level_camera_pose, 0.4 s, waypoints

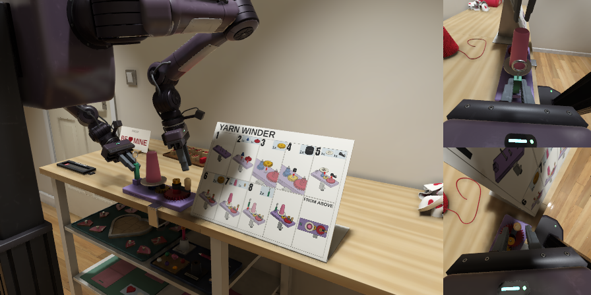R -116 341 975, 24 97 -3, -9 -1 -100, 35. L -320 394 1118, 71 50 -50, -57 -1 -82, 15. Base. Camera 482, 0 28 96, 100 2 0
R471585494524597497491499400035 L420599530571550450443499418015 B500500500

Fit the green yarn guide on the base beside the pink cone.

L421599529571550451443500418009
